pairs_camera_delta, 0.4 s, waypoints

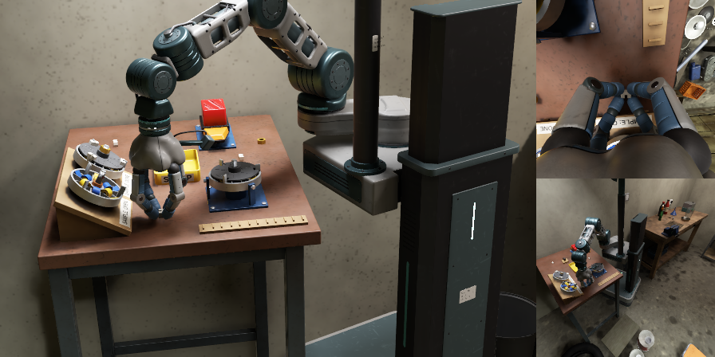R -209 58 1598, 2 92 39, -69 30 -66, 15, tips 0 -16 157, 16 0 157, 0 18 157, -17 0 157. Base. Camera 714, -3 -92 -40

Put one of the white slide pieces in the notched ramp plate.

position x=+52 y=-71 z=+39 rotation rx=-9.0 ry=+20.9 rz=+15.8 grip=-15 thumb thumb_x=+0 thumb_y=+3 thumb_z=-1 index index_x=-6 index_y=+0 index_z=-3 middle middle_x=+0 middle_y=-6 middle_z=-3 ring ring_x=+6 ring_y=+0 ring_z=-3 | base forward=+0 left=+0 turn_left=+0.0
